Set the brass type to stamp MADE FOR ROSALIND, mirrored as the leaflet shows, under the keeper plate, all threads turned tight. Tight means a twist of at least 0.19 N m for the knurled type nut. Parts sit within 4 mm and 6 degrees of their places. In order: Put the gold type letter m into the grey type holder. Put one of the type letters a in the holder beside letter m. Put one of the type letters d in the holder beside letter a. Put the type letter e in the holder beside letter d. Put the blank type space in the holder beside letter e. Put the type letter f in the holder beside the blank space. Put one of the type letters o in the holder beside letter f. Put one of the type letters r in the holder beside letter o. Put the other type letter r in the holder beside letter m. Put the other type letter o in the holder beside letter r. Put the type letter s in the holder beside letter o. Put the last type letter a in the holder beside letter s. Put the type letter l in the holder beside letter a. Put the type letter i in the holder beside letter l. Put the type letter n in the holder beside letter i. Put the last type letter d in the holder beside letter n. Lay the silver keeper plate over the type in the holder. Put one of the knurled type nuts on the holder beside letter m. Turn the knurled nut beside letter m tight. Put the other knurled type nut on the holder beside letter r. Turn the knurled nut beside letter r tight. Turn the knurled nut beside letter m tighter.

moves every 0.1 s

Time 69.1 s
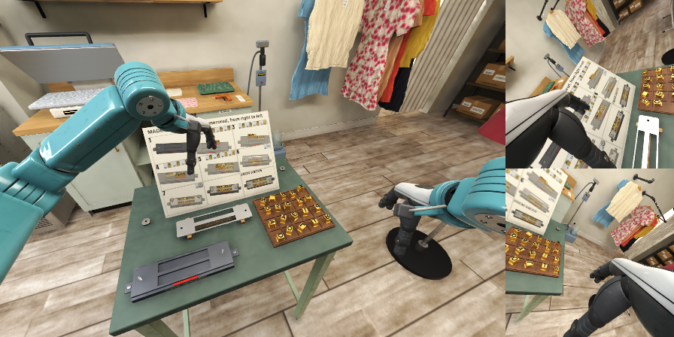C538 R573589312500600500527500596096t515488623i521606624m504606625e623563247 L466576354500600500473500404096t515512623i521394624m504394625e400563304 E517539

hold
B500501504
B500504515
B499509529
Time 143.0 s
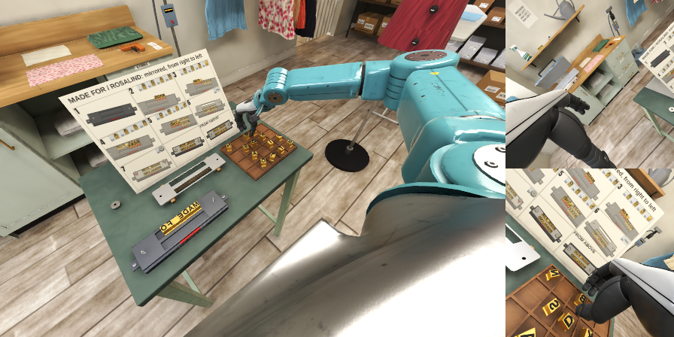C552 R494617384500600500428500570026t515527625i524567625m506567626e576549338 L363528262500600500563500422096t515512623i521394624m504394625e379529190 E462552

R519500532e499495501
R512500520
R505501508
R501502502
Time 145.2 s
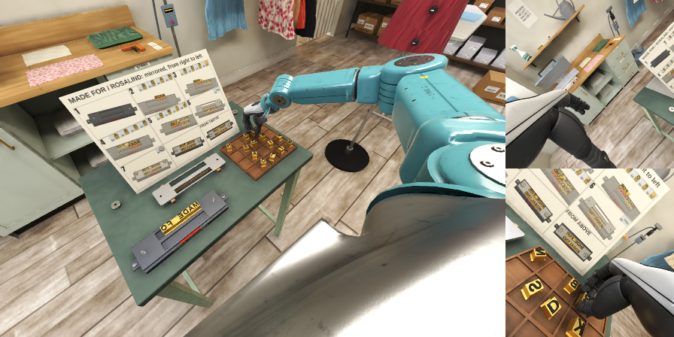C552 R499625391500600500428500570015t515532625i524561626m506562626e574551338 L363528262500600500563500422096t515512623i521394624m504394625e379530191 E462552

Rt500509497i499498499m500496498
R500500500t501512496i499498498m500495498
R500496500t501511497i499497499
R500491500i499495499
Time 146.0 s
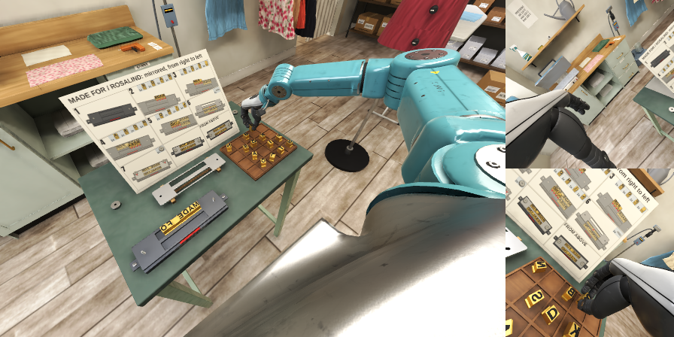C552 R496617387500600499428501570011t516535624i523560625m506562626e575548338 L363528262500600500563500422096t515512623i521394624m504394625e379530190 E462552

R478496467499500499500t499507498i500499499m500495498
R474498460499500499500
R473500457498500499500t499508497e487499505
R472500456498500499500t499509497i500498499m500493497
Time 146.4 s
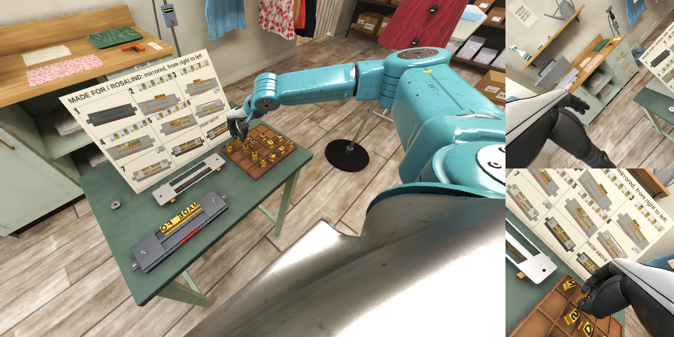C552 R486616370502600498429503570011t516535624i523560625m506562626e573548339 L363528262500600500563500422096t515512623i521394624m504394625e379530191 E462552

R472500456499500499500t499509497
R473501456498500498500
R473500456t498509497
R472499456499500499500
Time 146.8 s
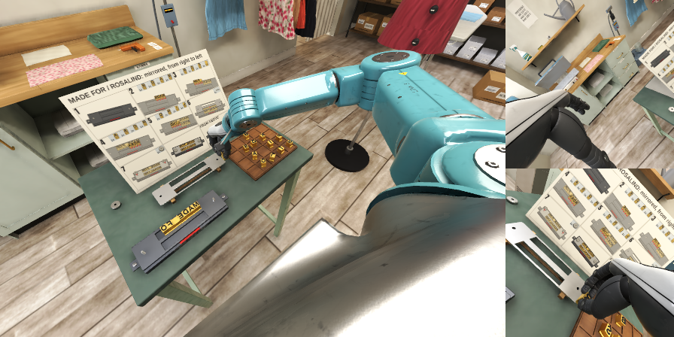C552 R474616350504600496429506570010t516535624i524559624m506562626e563551341 L363528262500600500563500422096t515512623i521394624m504394625e379529190 E462552

R472500456498500499500e466505505
R472501456498500499500e463503504
R472500456499500499500
R472500456499500498500
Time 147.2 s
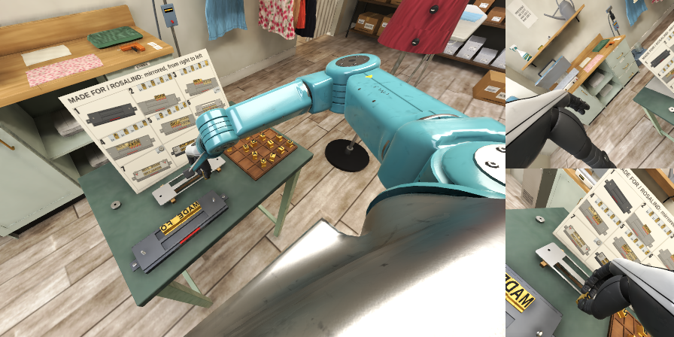C552 R462616331506600494429508570010t516535624i524559624m506562626e548553342 L363528262500600500563500422096t515512623i521394624m504394625e379529191 E462552

R472500456498500498500
R472500456
R473500456499501499500e455505490
R473500456498501499500e454504486
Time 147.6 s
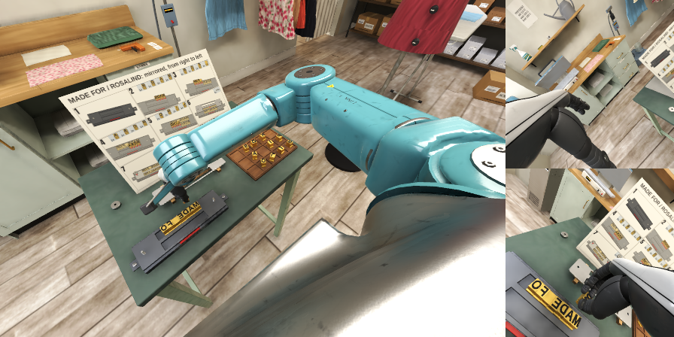C552 R451616311508599492430511571010t516535624i524559624m506562626e528557339 L363528262500600500563500422096t515512623i521394624m504394625e379530190 E462552

R472500457e455505483
R473500458499500499500
R477500463499500499500
R482500470
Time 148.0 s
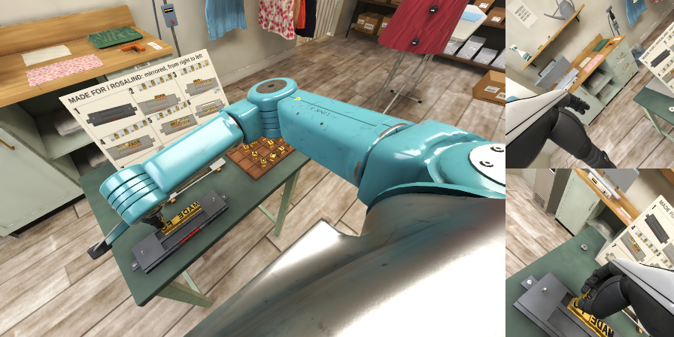C552 R440616294510599490430514571010t516535624i524559624m506562626e510559331 L363528262500600500563500422096t515512623i521394624m504394625e379529191 E462552

R489500482499500500500
R495501493
R499502499t497509497m500492497
R500503500
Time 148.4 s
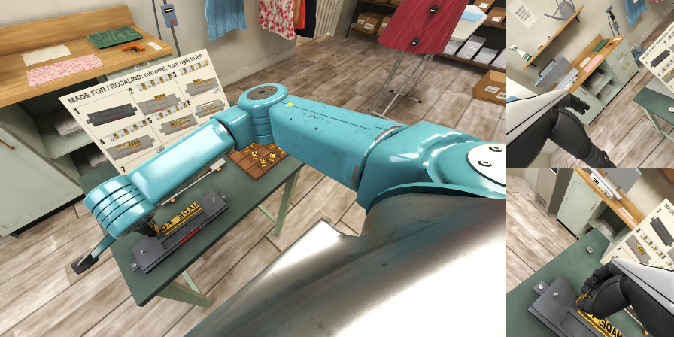C552 R438617291510599490430514570010t516536624i524559624m506562626e506560327 L363528262500600500563500422096t515512623i521394624m504394625e379529190 E462552

hold
R500501500
hold
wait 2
R501504498502488501500
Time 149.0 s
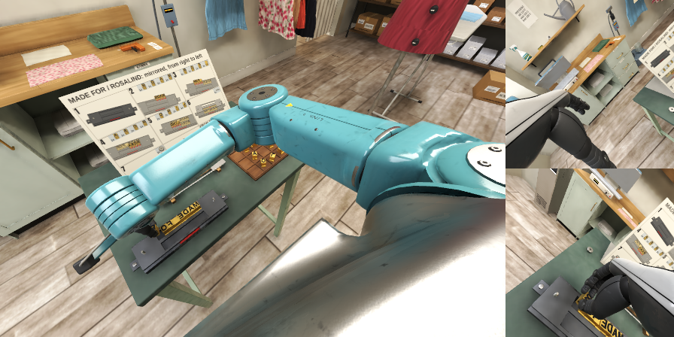C552 R438617291510599490430514570010t515536624i524559624m506562626e506561327 L363528262500600500563500422096t515512623i521394624m504394625e379530190 E462552

R502507497504478503500e510496508
R503508499503483502500
R502508501
R501508501
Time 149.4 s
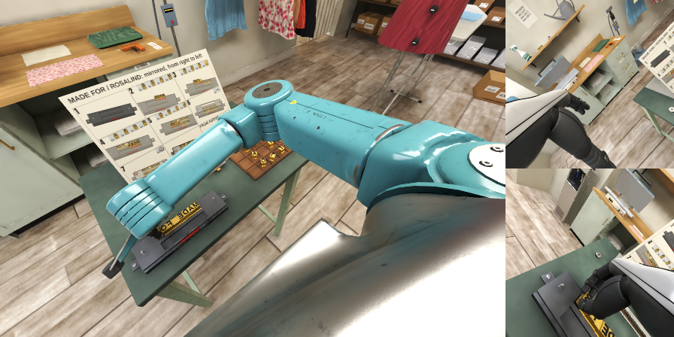C552 R439621290509599495416510554010t515535624i524559624m506562626e509560330 L363528262500600500563500422096t515512623i521394624m504394625e379529190 E462552

R500507501
R499504501
R499501502500500501500
R500501500503500503500
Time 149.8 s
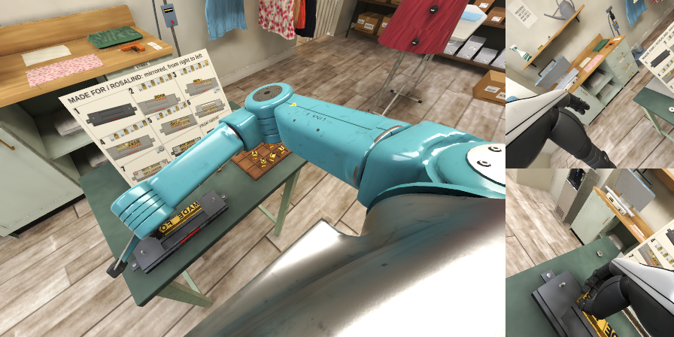C552 R439622291508600495416510554010t515535624i524559624m506562626e509561330 L363528262500600500563500422096t515512623i521394624m504394625e379529191 E462552

R502503499506500506500
R502503498507500507500i500500501m500491496
R502502498506500506500
hold
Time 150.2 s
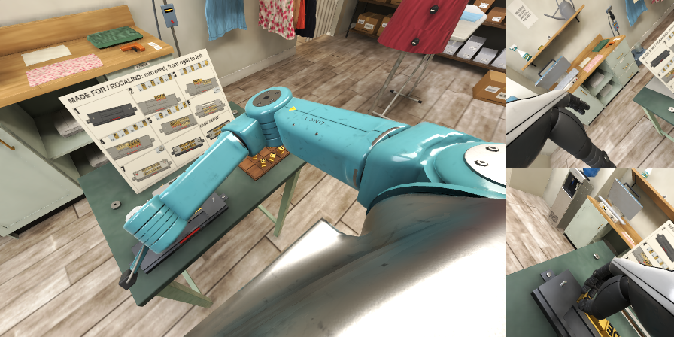C552 R439623290499600504416497554011t515535624i524559625m506562626e509563329 L363528262500600500563500422096t515512623i521394624m504394625e379529191 E462552

R501501499
hold
hold
hold
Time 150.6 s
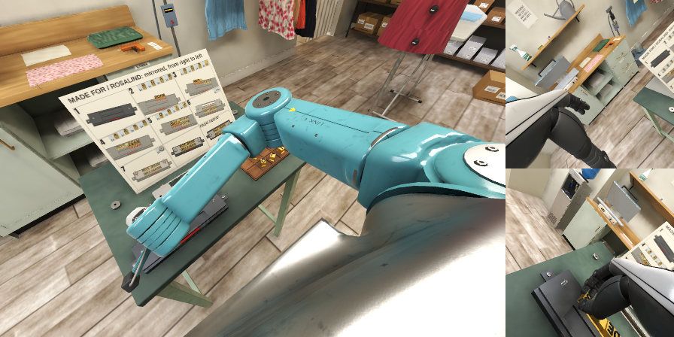C552 R440623290499600505416496554011t515535624i524559625m506562626e510564329 L363528262500600500563500422096t515512623i521394624m504394625e379529191 E462552

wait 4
R500501500t499504499m500496499
R500502500t501500500m500499500
Rt500499500i500501500m500501500
R500500500t500499500i500502500m500502500
R500497500t500498500i500503500m500502500
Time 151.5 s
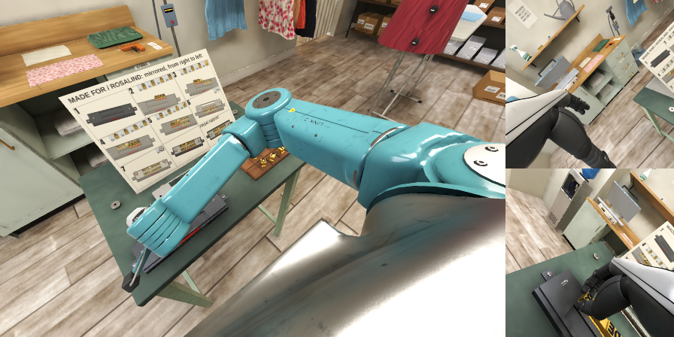C552 R440624290499600505416497554014t515533624i524560625m506564626e510564329 L363528262500600500563500422096t515512623i521394624m504394625e379529191 E462552

R500493500t500497500i500504500m500503500
R500486500e498490502
R500481500t500498500m500500499e497487502
R500484500t500498500
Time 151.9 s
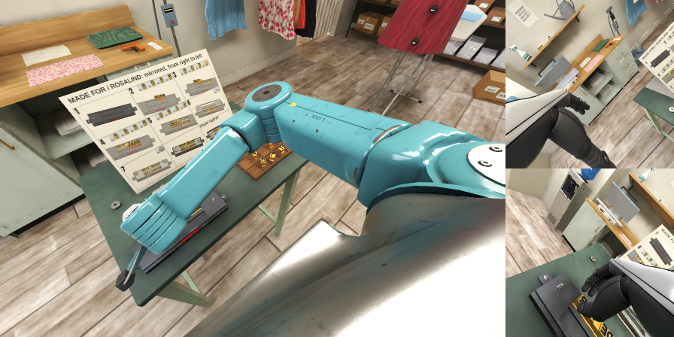C552 R440618290499600505416497554019t515531624i524564625m506566626e509560330 L363528262500600500562500422096t515512623i521394624m504394625e379529191 E462552

R500491500
R500496500m500499500
hold
hold
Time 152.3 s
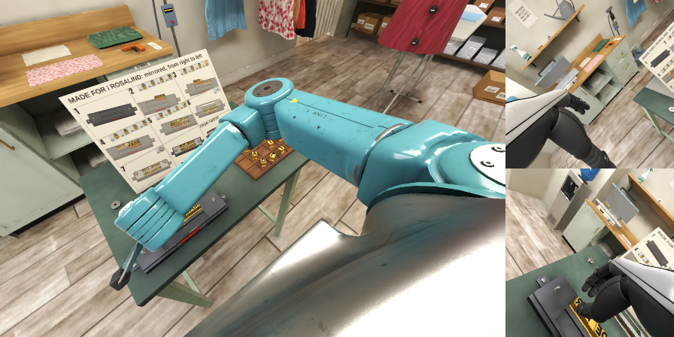C552 R440616290499600505416497554020t515529624i524564625m506565625e509559330 L363528262500600500563500422096t515512623i521394624m504394625e379530191 E462552

Ri500501500
B500501500
B499509498
B498522496
B498530495
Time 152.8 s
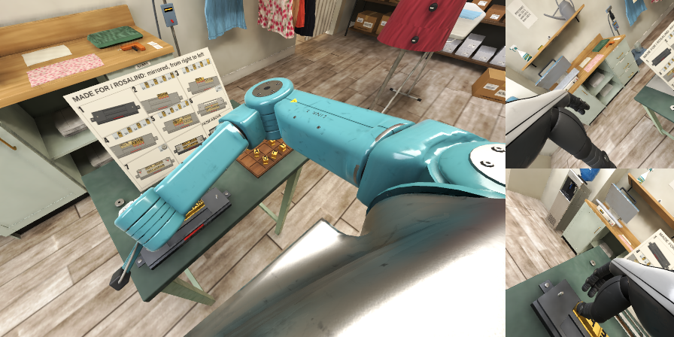C552 R440616290499600504416496554021t515529624i524565625m506565625e509559331 L363527262500600500563500422096t515512623i521394624m504394625e380529191 E462552

B498526496
B499512498
hold
hold
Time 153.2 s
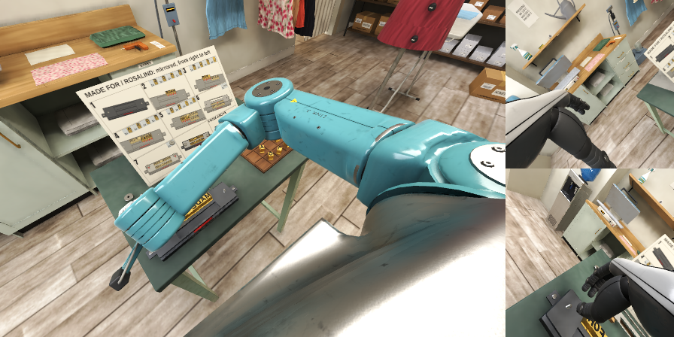C552 R440616290499600505416497554021t515529624i524565625m506565625e508559329 L363528262500600500562500422096t515512623i521394624m504394625e379530190 E462552

hold
hold
hold
hold
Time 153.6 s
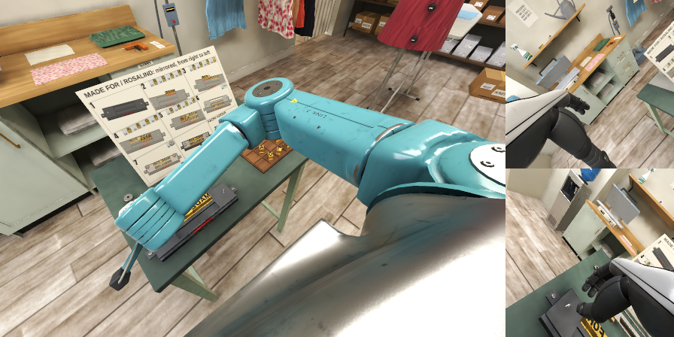C552 R440616290499600505416497554021t515529624i524565625m506565625e509559330 L363528262500600500563500422096t515512623i521394624m504394625e379530190 E462552

hold
hold
R503500503t500497500i500502500m500503500
R508500507
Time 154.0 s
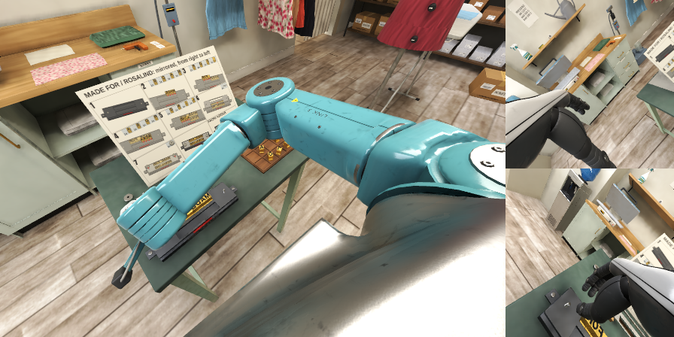C552 R441616291499600505416497554023t515528624i524566625m506566625e510559330 L363528262500600500563500422096t515512623i521394624m504394625e379530191 E462552

R518500516500501500500m500502500
R527500526500502500500
R535500532499502500500e544493520
R538501535499502500500e550490519
